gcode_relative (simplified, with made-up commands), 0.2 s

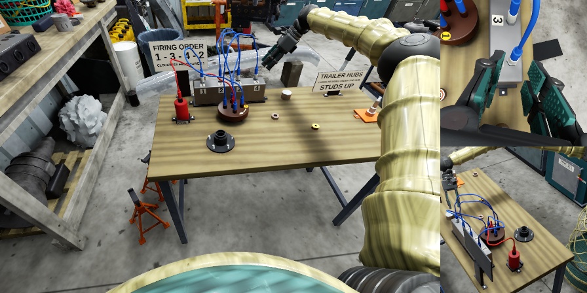R 977 -519 201, 25 52 -82, 90 -44 -1, 34. Base. Camera 127 -25 618, 66 -20 -72, -29 -96 0

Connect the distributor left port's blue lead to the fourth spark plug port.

G91 G1 X-7.8 Y-16.9 Z35.0 A-0.1 B0.0 C0.0 S37.9
